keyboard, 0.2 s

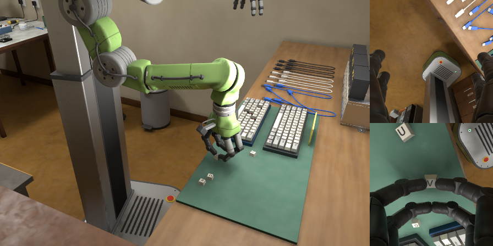R 112 544 710, 4 100 3, -63 0 78, 9, tips 18 -13 131, 18 13 131, -18 7 129, -18 -6 129. L 276 262 1387, 0 100 0, 39 0 -92, 126, tips 18 74 147, 18 -74 147, -18 -74 147, -18 74 147. Base. Camera 1378, 0 52 85, 100 0 0

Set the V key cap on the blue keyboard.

R> d14 r4 w20 q8 x9
